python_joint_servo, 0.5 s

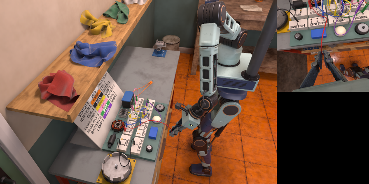R joints -58 51 21 114 -85 43 141, 266 422 853, 47 2 -88, 13 -99 5, 8. Torso joints 434. Base. Camera 244 1104 1721, 21 -72 -66, -97 -25 -3
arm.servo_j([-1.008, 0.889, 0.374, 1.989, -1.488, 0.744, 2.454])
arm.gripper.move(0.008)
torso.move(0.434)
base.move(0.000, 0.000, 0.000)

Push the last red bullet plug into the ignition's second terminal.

arm.servo_j([-0.827, 0.702, 0.431, 1.941, -1.295, 0.777, 2.090])
arm.gripper.move(0.000)
torso.move(0.435)
